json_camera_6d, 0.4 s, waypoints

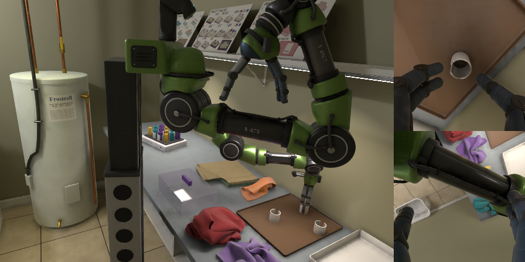R 138 -86 628, -6 95 32, 99 1 15, 126, tips 0 -75 146, 12 74 147, -12 74 147. L 515 320 1220, -5 95 32, 51 -25 82, 45, tips 0 31 145, 12 -30 146, -12 -30 146. Base. Camera 1590, 5 -95 -32
{"right": {"position": [0.138, -0.086, 0.628], "rotation": [-0.143, -0.322, 0.936, 0.988, 0.007, 0.154], "gripper": 0.126, "thumb": [0.000, -0.075, 0.146], "index": [0.012, 0.074, 0.147], "middle": [-0.012, 0.074, 0.147]}, "left": {"position": [0.515, 0.320, 1.220], "rotation": [-0.860, -0.205, 0.468, 0.508, -0.252, 0.824], "gripper": 0.045, "thumb": [0.000, 0.031, 0.145], "index": [0.012, -0.030, 0.146], "middle": [-0.012, -0.030, 0.146]}, "base": [0.000, 0.000, 0.000]}

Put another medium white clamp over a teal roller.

{"right": {"position": [0.138, -0.086, 0.628], "rotation": [-0.143, -0.322, 0.936, 0.988, 0.007, 0.154], "gripper": 0.126, "thumb": [0.000, -0.075, 0.146], "index": [0.012, 0.074, 0.147], "middle": [-0.012, 0.074, 0.147]}, "left": {"position": [0.514, 0.346, 1.233], "rotation": [-0.860, -0.202, 0.468, 0.507, -0.244, 0.826], "gripper": 0.045, "thumb": [0.000, 0.031, 0.145], "index": [0.012, -0.030, 0.146], "middle": [-0.012, -0.029, 0.146]}, "base": [0.000, 0.000, 0.000]}
